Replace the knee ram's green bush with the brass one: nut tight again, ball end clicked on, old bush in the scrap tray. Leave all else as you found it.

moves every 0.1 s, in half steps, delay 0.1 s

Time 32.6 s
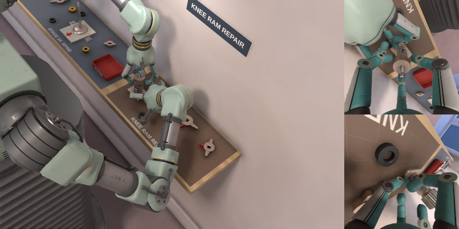C552 R506742456462572558459431559017t500511640i516510609m484509609e513724358 L500724462500600500409500460049t500532646i528484646m471484646e443646498

L499500503500640500500
L501500502500642500500
L501500502500640500500e495552504
L501500502500640500500
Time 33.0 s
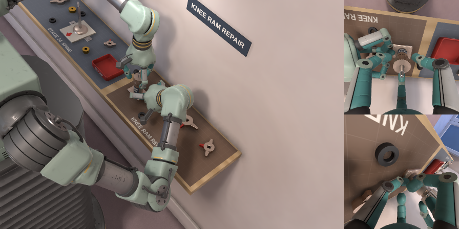C552 R506742456462572558459431559017t500511640i516510609m484509609e513724358 L500724462500600500409500542051t500534647i529483647m471484646e442654500

L498500501500640500500
L498498501500640500500
L498498501502640499500
L499500503500640500500
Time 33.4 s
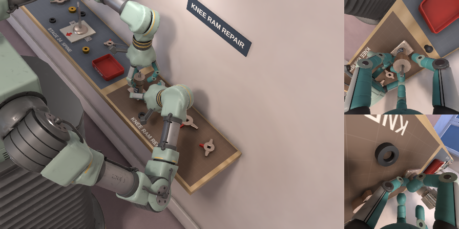C552 R506742456462572558459431559017t500511640i516510609m484509609e513724358 L500724462500600500472500596051t500534647i529483647m471484646e441662500

L501500502500642500500
L501500502500642500500e499552492
L500500500499640498500
L498500501499640498500
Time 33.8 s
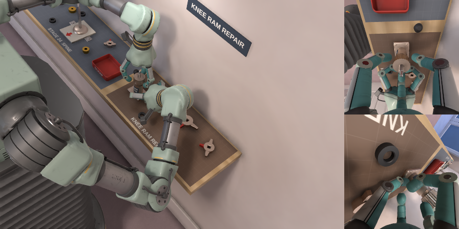C552 R506742456462572557459431559017t500511640i516510609m484509609e513724358 L500724462500600500554500584051t500534647i529483647m471484646e441670499

L499500503500640500500
L499500503502640499500
L501500502502640499500e502546484
L500500500500640500500
